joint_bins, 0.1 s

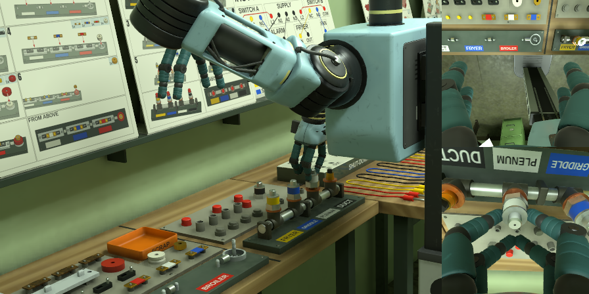R joints 57 73 -75 134 62 -78 -33, 376 -234 107, 19 2 -98, -10 100 0, 23, tips 18 -20 130, 19 19 131, -19 5 127, -19 -6 127. L joints 142 56 -110 118 -54 98 -30, 359 202 388, 0 0 -100, 0 -100 0, 112, tips 19 66 131, 19 -66 131, -19 -66 131, -19 66 131. Torso joints 736. Base. Camera -544 1279 597, 60 -77 -23, -79 -60 -5

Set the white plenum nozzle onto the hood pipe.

126 123 131 126 127 117 171 18 128 128 128 128 128 128 128 128 128 128 128 128 128 128 128 128 128 128 128 255 128 128 128 128 128 128 128 128 128 128 128 128 128 128 128 128
